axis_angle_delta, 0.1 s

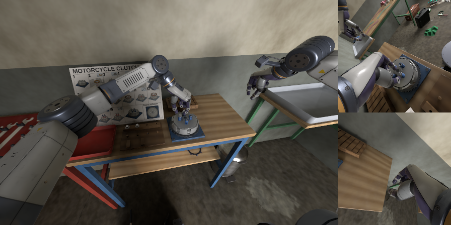R 515 -456 1023, 0 0 -100, 98 -21 0, 10, tips 15 29 124, 15 64 125, 6 44 74, -10 40 66, -21 39 60. L 536 -141 951, 0 -1 -100, 42 91 -1, 11, tips 15 -28 124, 15 -66 126, 7 -42 73, -10 -41 65, -22 -40 58. Base. Camera 133 -15 1308, 75 -13 -65, -18 -98 0

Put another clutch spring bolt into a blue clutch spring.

right position: 0.0 0.0 0.0; gripper: 0.9; thumb: 0.0 0.0 0.0; index: 0.0 0.0 0.0; middle: 0.0 0.0 0.0; ring: 0.0 0.0 0.0; little: 0.0 0.0 0.0
left position: 0.1 0.3 0.8; rotation: -0.04 -0.24 0.97 2.1; gripper: 1.1; thumb: 0.0 0.0 0.0; index: 0.0 0.0 0.0; middle: 0.0 -0.1 0.1; ring: 0.0 0.1 0.1; little: 0.0 0.0 0.1
